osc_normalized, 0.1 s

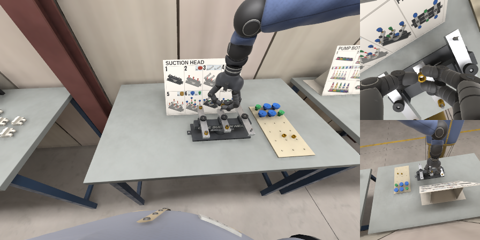R 634 -118 134, 0 -1 -100, -37 -93 1, 4, tips 0 -15 158, 15 12 160, -15 12 160. Base. Camera 133 8 577, 65 11 -76, 16 -99 0

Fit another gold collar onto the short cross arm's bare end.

[0.001, 0.001, -0.007, 0.000, 0.000, 0.000, 0.99, 0.000, 0.000, 0.000, 0.000, 0.000, 0.000, 0.000, 0.000, 0.000, 0.000, 0.000, 0.000]
